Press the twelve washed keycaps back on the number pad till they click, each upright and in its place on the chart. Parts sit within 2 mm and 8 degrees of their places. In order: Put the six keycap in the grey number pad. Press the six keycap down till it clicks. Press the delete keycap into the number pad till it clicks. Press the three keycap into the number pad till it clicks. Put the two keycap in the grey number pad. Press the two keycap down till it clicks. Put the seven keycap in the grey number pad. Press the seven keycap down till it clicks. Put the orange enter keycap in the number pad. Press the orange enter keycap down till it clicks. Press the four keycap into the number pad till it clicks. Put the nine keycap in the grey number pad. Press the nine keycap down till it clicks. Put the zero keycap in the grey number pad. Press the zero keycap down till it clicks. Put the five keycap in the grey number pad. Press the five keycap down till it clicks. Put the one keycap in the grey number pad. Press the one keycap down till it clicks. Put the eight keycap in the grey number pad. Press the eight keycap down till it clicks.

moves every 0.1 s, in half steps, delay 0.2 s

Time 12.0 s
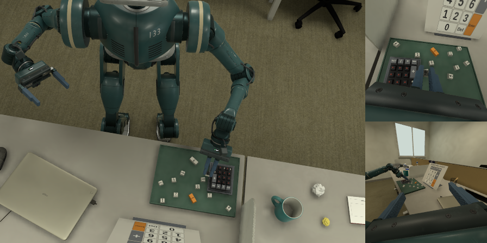C565 R416775398573507432436474428110e386802504 L558824346481570431403498524014e592809452

L532512497499490499500
L515508498501496499500
hold
hold
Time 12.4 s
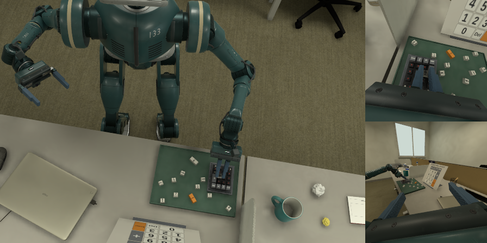C565 R416775398573507433436474428110e386802504 L566827346488570429401498515014e593809454

hold
hold
L500506500
L500512500499502501500
L500512500
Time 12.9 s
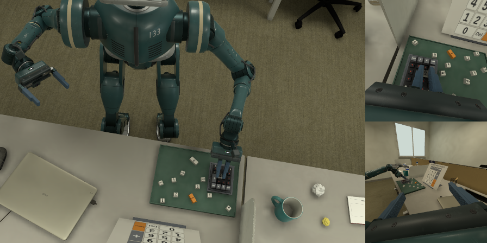C565 R416775398573507433436474428110e386802504 L566827345488570429401498515014e593809454

L500508500
hold
L500502500
hold
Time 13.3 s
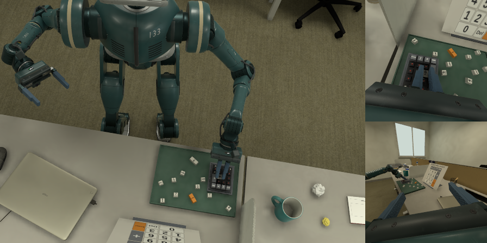C565 R416775398573507433436474428110e386802504 L566829345487569429401498516014e592810455

hold
L500500500500500500510
L500500500500500500505
hold
hold
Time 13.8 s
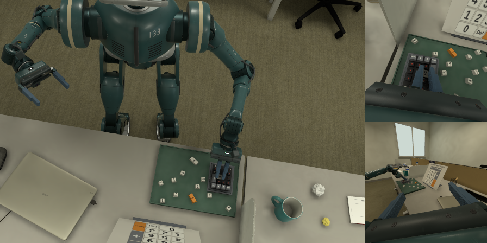C565 R416775398573507433436474428110e386802504 L566829345487569429401498516019e592810455

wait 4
L497500500
hold
hold
L499496499
L500494500501500499481
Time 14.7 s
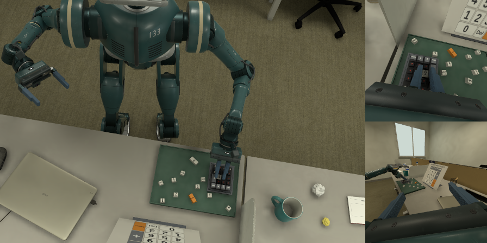C565 R416775398573507433436474428110e386802504 L566829345487569429401498516019e592810455

L500494500
hold
hold
hold
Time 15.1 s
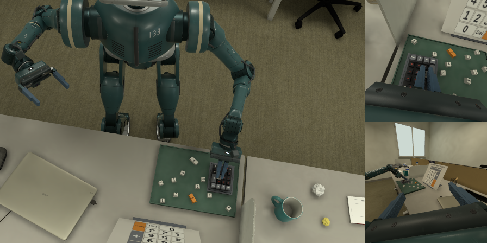C565 R416775398573507433436474428110e386802504 L565828345487570430401498516000e593810454

L500506500
L500512500
L500514500
L501516501500500500500
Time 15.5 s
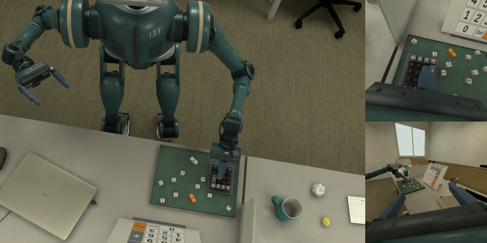C565 R416775398573507433436474428110e386802504 L565829345487569429401499516000e592810454

L501518501
hold
hold
hold
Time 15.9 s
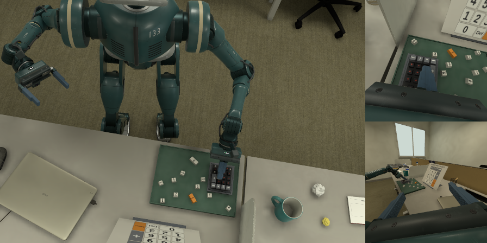C565 R415775398573507433436474428110e386802504 L566829345487568428401499516000e592810455

L500504503
L499494501
L497486494506498500500
L492480485507496498527
L483488465513492498500
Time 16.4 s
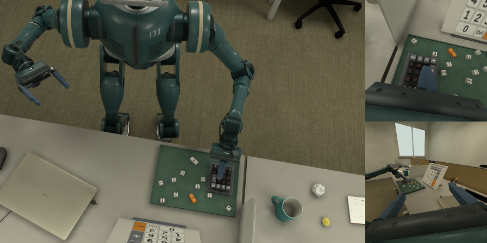C565 R416775398573507433436474428110e386802504 L565828345488570430401498516000e592810453

L473500446520490499500
L469512436521488498500
L470522441521488498500
L477526457515492498500
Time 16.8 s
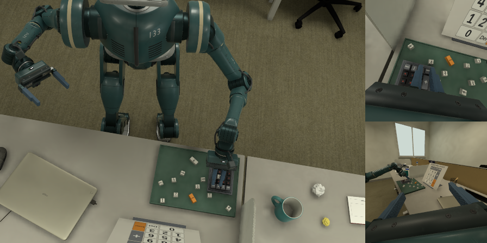C565 R416775398573507432436474428110e386802504 L560828334493579439400498509026e586810435

L484524472510496498500
L492516488
hold
hold
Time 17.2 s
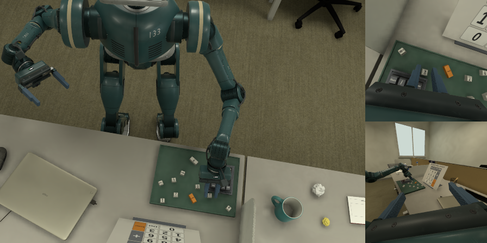C565 R416775398573507433436474428110e386802504 L556833327496584446400498505027e580809426

hold
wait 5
L501506501500498500500
L501512501
L500512500
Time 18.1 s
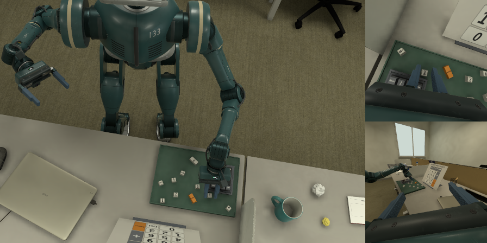C565 R416775398573507433436474428110e386802504 L556833328496584445400498504027e580809426

L499508499
hold
L500502500
L500502500500500500483
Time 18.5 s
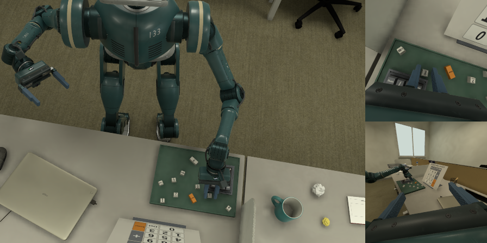C565 R416775398573507433436474428110e386802504 L556835327497584445400498504027e579810426

hold
hold
hold
hold
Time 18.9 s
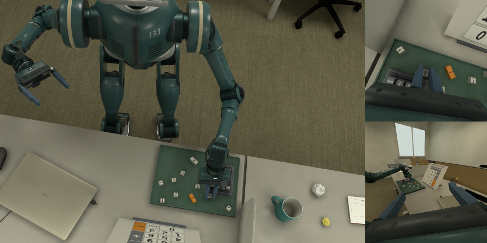C565 R416775398573507433436474428110e386802504 L556835327497584445400498504014e579810427

hold
L500474503500512500495
L502452504500524500500
L503452508500532500500
L504464514500536500500
